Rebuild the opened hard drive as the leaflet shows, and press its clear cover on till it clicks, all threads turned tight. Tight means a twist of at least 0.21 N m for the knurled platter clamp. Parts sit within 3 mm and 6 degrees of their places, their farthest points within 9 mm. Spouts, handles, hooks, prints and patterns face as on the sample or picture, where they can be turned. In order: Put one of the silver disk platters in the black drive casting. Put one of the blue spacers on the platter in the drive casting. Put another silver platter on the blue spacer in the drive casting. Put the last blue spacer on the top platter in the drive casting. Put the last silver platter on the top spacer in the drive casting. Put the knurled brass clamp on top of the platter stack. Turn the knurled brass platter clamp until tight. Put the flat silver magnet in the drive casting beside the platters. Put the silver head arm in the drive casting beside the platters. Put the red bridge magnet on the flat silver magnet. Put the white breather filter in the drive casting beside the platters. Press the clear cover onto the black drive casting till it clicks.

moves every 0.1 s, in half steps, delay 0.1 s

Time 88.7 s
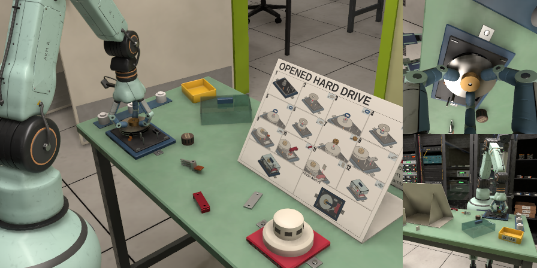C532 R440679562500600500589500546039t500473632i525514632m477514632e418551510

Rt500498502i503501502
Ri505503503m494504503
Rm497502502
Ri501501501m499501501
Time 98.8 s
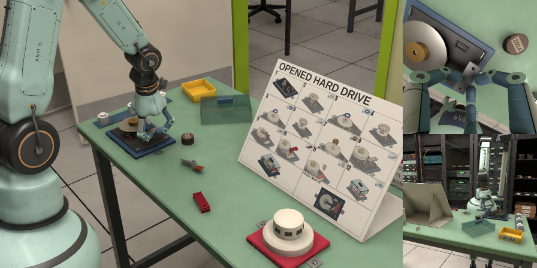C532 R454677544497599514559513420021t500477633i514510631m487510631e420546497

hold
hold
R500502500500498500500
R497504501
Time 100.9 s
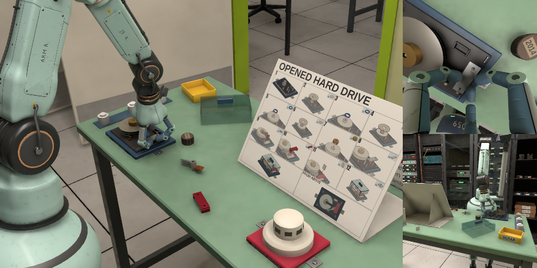C532 R454683544493598517559518422021t500477633i514510631m487509631e424549501

hold
hold
R500504500t500504497m500498499
R500500500t500502498i502500500m498499500
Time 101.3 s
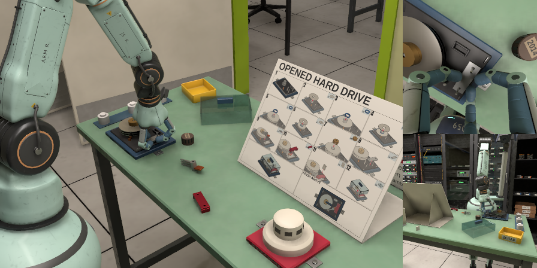C532 R454684544492598519559520422021t500477634i514509631m487509631e425549501

Rt500499499i506502501m494502501
R500500500498500499500t500497499i508504502m491504502
Ri507503502m491504502
R499498502t500497499m495503501
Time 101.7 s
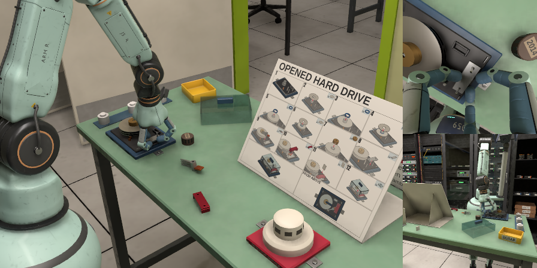C532 R454684544493598519559519422027t500476633i518511631m483510632e425549501

R497486501t500497500
R499472502i501501500
R499464502t500498500
R500462500t500500499
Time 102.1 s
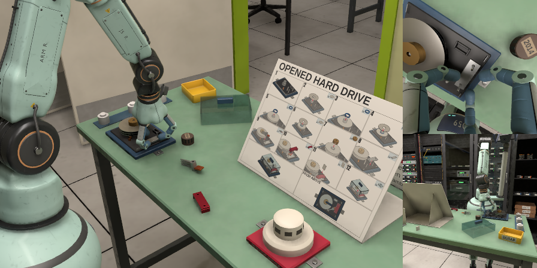C532 R454681544493598518559519422036t500473633i522513633m478513633e423548499

R500474500t500501500
Rt500501500
hold
hold
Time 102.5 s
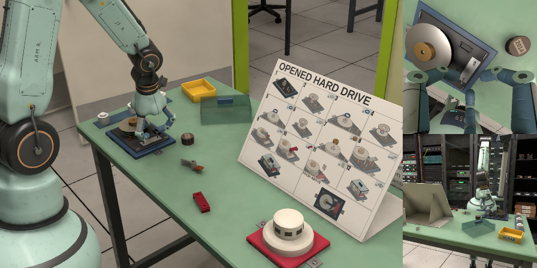C532 R454676544493598518559519422036t500474633i523513633m478513633e420546496

R514500484499480497500t500505500i496497500m504497500
R531500466498460495500
R545500455497446492500t500500499i500499500m500499500
R552500449498438490500t500503498i495497497m505497497
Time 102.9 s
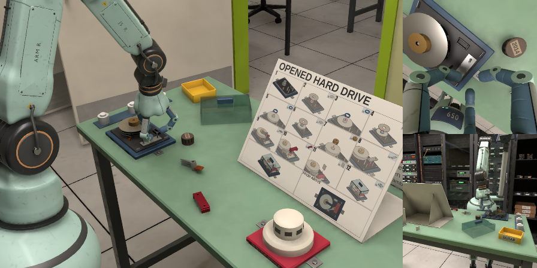C532 R457676540492598516570517431030t500477633i520511633m480512633e421546495

R555496446496434489500t500501500i499500500m501499500
R554494445494432489500t500503499i494497497m506497497
R554492445492432488500t500506497i490495495m510494495
R554492445491434487500t500501500i498499500m502499500
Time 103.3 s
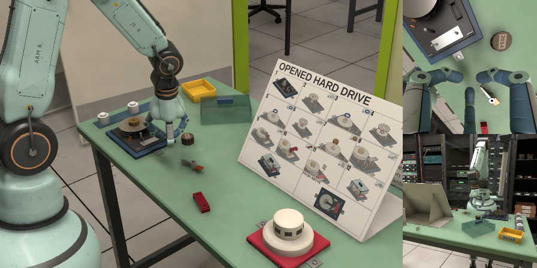C532 R468675529493599510595510471025t500479632i518510631m483510632e425546494

R553492447488436488500t500499502i504502503m496502503
R549492450489442491500
R538500460492464494500
R525508474
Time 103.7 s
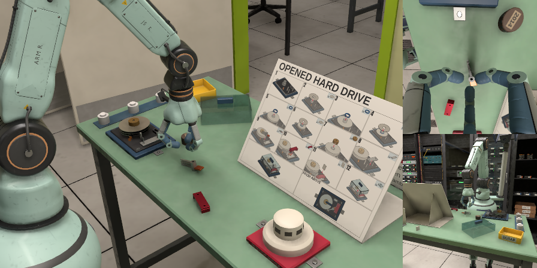C532 R480673517499600502598501518023t500480632i517509632m484509632e427547492

R512508488m499501500
hold
R499500502500500500500
hold
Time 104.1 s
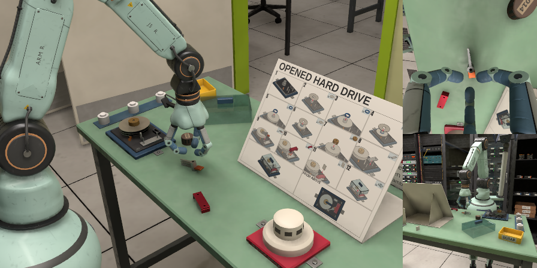C532 R483674513500600500597500523026t500479633i518510633m482510633e429548492

hold
R503514499
R504530500501502498500
R504538500
